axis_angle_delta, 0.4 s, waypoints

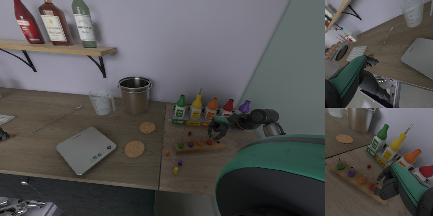R 278 -486 78, 7 18 -98, 94 -34 0, 11, tips 15 28 124, 15 65 126, 6 44 74, -10 40 66, -21 39 60. L 572 207 153, 0 0 -100, -100 0 0, 96, tips 15 12 123, 21 -106 124, 4 -106 125, -13 -107 122, -28 -104 102. Base. Head -36 29. Camera 121 -53 474, 66 -51 -56, -58 -81 6

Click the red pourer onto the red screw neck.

right position: 0.0 0.1 -1.1; gripper: 0.9; thumb: 0.1 0.2 0.1; index: 0.0 -0.3 0.0; middle: 0.0 0.0 0.0; ring: 0.0 0.0 0.0; little: 0.0 0.0 0.0
base: 0.0 0.0 0.0
